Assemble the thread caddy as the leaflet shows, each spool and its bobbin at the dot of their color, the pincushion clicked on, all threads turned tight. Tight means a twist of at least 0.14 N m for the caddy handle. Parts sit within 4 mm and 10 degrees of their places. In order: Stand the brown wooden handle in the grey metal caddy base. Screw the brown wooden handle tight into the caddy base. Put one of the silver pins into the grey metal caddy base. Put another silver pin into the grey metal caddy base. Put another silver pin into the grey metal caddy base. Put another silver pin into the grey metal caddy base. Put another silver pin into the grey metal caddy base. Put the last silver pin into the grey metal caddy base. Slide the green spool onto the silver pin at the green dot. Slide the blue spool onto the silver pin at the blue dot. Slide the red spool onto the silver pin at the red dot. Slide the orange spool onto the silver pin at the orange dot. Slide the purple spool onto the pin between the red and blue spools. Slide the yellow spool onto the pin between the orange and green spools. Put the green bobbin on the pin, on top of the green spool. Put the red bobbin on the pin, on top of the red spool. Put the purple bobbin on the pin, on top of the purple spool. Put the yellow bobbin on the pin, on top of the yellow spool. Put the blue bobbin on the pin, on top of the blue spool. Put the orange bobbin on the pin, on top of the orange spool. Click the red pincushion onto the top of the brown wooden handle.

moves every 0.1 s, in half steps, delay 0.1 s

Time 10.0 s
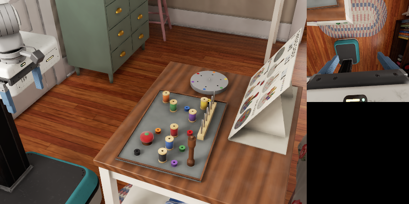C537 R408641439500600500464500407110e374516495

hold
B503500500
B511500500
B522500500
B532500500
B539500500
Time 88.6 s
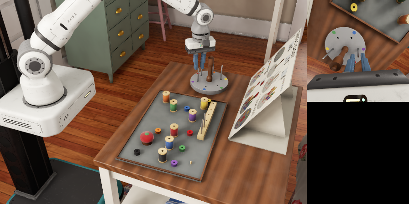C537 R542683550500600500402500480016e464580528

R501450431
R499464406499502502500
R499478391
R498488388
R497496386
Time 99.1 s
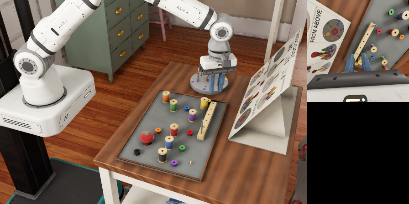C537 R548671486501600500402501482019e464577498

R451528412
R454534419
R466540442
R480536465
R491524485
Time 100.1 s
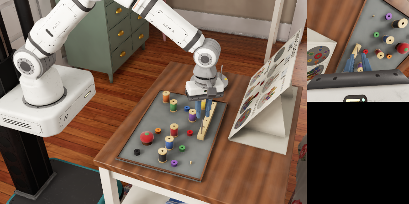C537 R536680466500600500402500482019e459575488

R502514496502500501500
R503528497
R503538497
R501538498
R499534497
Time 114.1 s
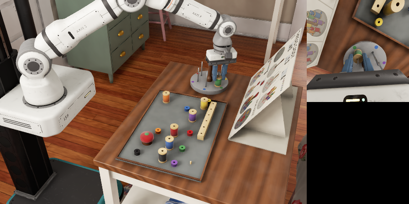C537 R562693541500600500402500482026e478598524

hold
R501504498500500500500
hold
R501504498500500500510
hold
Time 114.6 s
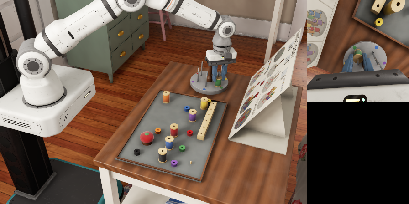C537 R562693541500600500402500482026e478598524

hold
hold
hold
hold
R501480498
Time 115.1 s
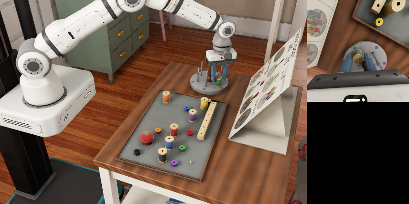C537 R562694541500600500402500482036e478598524

R501460494
R497458472
R490474446500502500506
R486486416
R480492398
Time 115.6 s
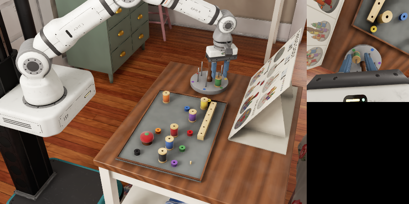C537 R560686534500600500401500483036e476593521

R474496387
R471498385
R465498387
R462500390500502500500
R454500393
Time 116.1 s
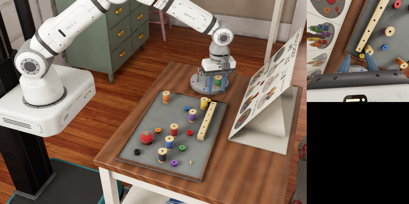C537 R554685509500600500401500483042e471585508

R449502396
R440502401
R434504404499502502500
R428506408
R424508413
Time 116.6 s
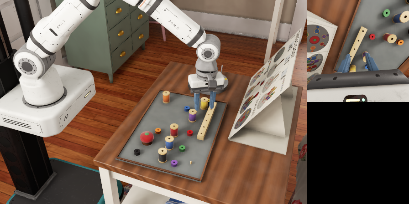C537 R538685481500600500401500485042e462576495

R420508418
R416508421500502500500
R417512425
R419516431
R436518447
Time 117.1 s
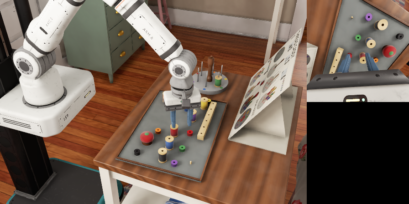C537 R516687461501600500401501486042e451569486

R455520463
R477514482
hold
hold
hold
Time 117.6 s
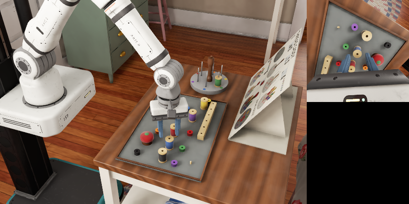C537 R508690454500600500401500486042e447567482

hold
hold
R503502497
hold
hold
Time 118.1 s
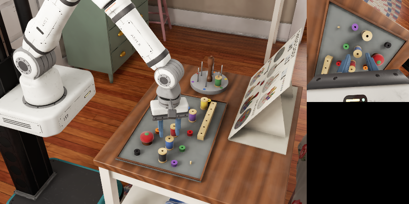C537 R508690454500600500401500486042e448567482

hold
R502514496
R502526496
R502532496
R501528498
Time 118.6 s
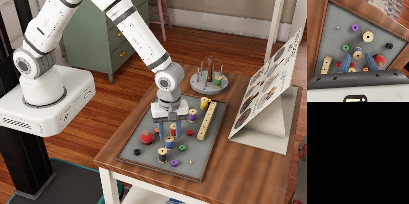C537 R508693454500600500401500486042e449569481

R501522498
R501518498
R501512498
hold
hold
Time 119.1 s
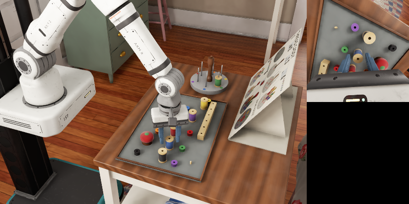C537 R508697454500600500401500486042e451571480

R501502498500500500479
hold
hold
hold
hold
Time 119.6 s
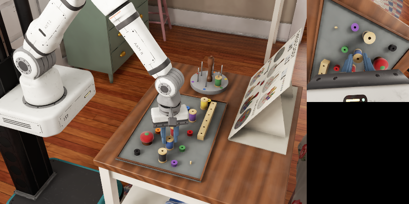C537 R508697454500600500401500486027e451571480

hold
R502504496500500500493
hold
R502504496500500500504
hold
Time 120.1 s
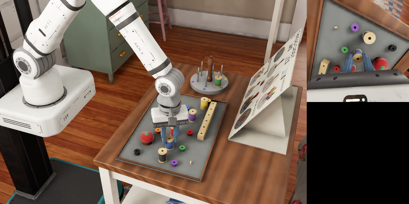C537 R509697454500600500401500486027e451571480

hold
hold
hold
hold
R504476502
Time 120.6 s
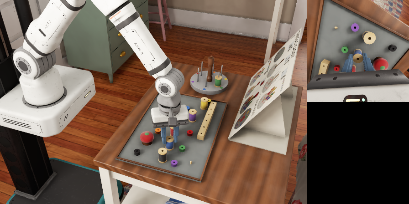C537 R509697454500600500401500486027e451571480

R507450509500502500500
R518428534
R528424556
R540430574
R542442585
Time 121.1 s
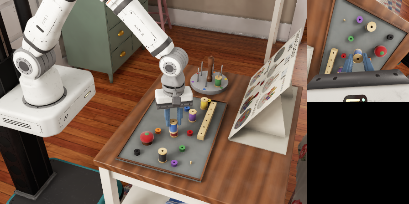C537 R513682463500600499401500487027e446565486

R546454591
R549460595502502501500
R550466597
R550472597
R549476599
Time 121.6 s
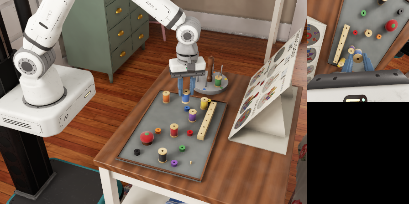C537 R525670487500600500401500487027e446563498

R549478599
R551482600
R551486600500502500500
R553488601
R550490602
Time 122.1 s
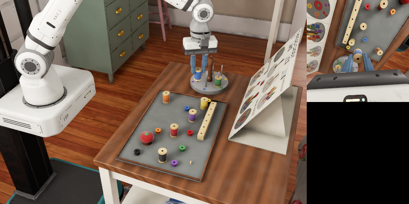C537 R537665514499600499401499488027e453567509

R549496599
R547502594503502499500
R538508573
R527512549
R514512523
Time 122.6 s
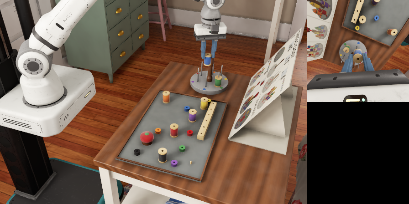C537 R548664536500600500401500489027e461575520

R506506507
hold
hold
hold
R501526503
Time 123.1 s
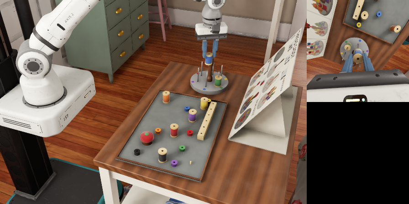C537 R549665539500600500401500489027e463577521

R501548509
R499556508
R501546503
R499534497
R501528498
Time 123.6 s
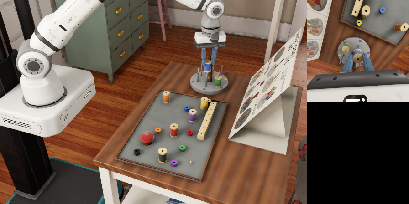C537 R549676541500600500401500489027e466580523

R501532498
R500542496
R501550494
R501550494
R500550496
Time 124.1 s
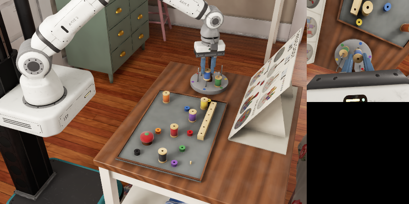C537 R549685540500600500401500489027e468583523

R500548496
R502534496
R501518498
R501506498
hold
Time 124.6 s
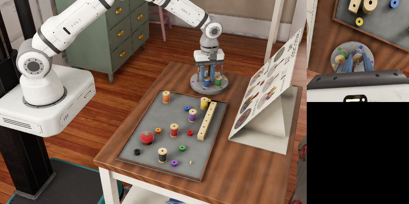C537 R549693540500600500401500489027e471587523

hold
hold
R501504498500500500510
R501504498500500500509
hold
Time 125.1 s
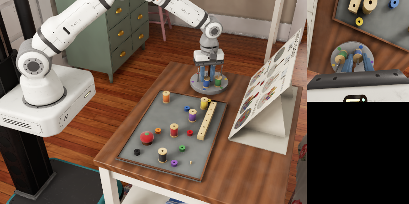C537 R549693540500600500401500489027e471587523

hold
hold
hold
hold
hold
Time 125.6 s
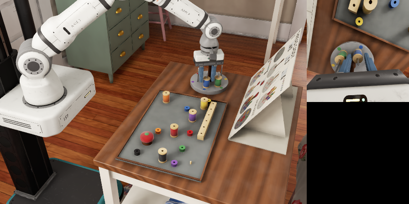C537 R549694540500600500401500489036e471587523

hold
hold
R499500497
hold
hold
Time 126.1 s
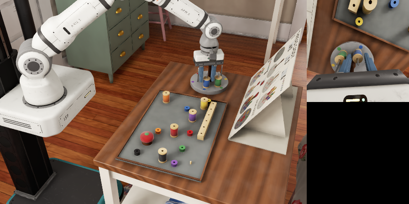C537 R549694540500600500401500489036e471587523

hold
R501480498
R501460494
R495458476
R490474452500502500506
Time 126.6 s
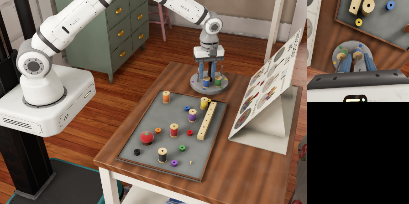C537 R549688540500600500401500489036e470585523

R484486421
R477490401500504500500
R468496391
R465498389500504500500
R460500389
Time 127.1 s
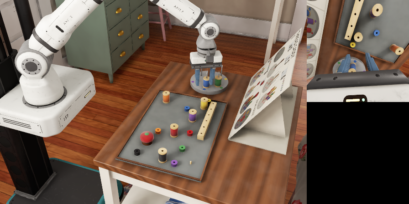C537 R543685518500600500400500492042e465578513

R455502392499504502500
R450504398
R445506400500504500500
R439506402500504500500
R434508404
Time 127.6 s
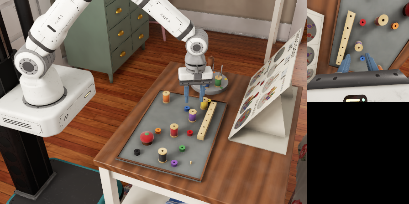C537 R530685491501600500400501495042e457571501

R434514411499502502500
R435518418499504502500
R449520437
R464520456
R483516478
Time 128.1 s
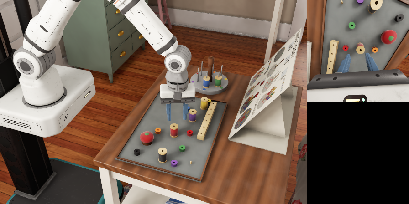C537 R514689472500600500400500497042e450567491

hold
R501504498500502500500
R501502498
hold
R501512498
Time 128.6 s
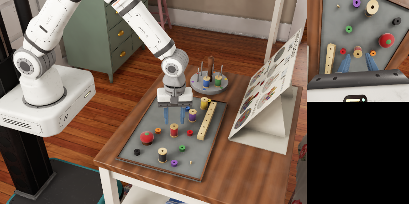C537 R513690470500600500400500498042e450567489

R501524498
R501530498
R502528496
R501524498
R501518498
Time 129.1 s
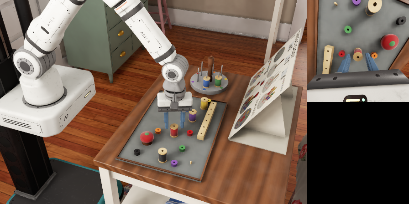C537 R513695470500600500400500498042e452569488

R501512498
hold
hold
R501502498500500500479
hold
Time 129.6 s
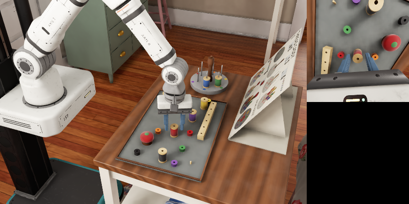C537 R513697470500600500400500498042e454570488

hold
hold
hold
hold
R502502496500500500493
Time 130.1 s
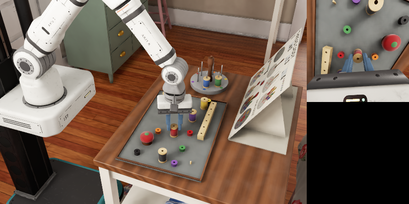C537 R513697470500600500400500498027e454570488

R502502496500500500504
hold
hold
hold
hold
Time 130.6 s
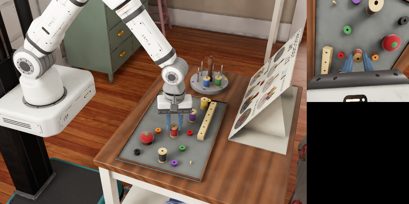C537 R513697470500600500400500498027e454570488

R502484501
R504468506
R512460529
R519464552500502500500
R530466573
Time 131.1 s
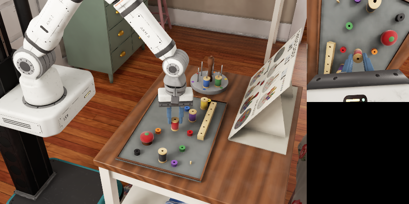C537 R514691474500600500400500498027e451568490

R535466587
R537466592502502501500
R536466594
R536468594
R536468594500502500500
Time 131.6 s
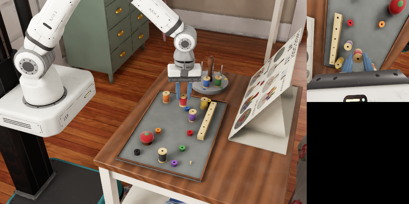C537 R523681497500600500400500500027e451566501

R538470594
R538470594
R538472594
R536472594503502499500
R537474596
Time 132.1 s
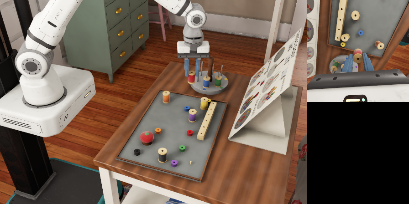C537 R531674520500600499400500501027e453567513

R537474596502502501500
R537476596
R538478594500502500500
R536482594
R534486588
